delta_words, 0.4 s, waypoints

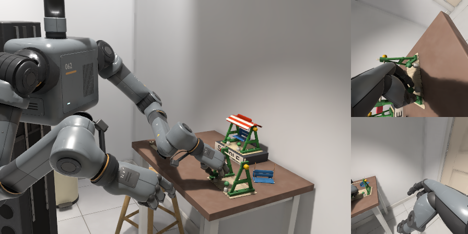R -36 387 664, 21 77 61, 95 -1 -32, 50, tips 17 1 124, 28 92 125, 6 44 75, -13 40 67. L 173 541 1091, 26 79 56, -90 -1 44, 15, tips 16 -29 124, 25 -61 125, 6 -60 125, -14 -43 58. Base. Camera 579, 1 29 96, 100 -5 0

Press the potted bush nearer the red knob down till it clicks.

R right 0 open 1t500500499i500501500m500500500r500500500 L left 1 up 9 tipnear 8 tipleft 4 open 7t500501500i501495500m500494500r500502507 B500500500
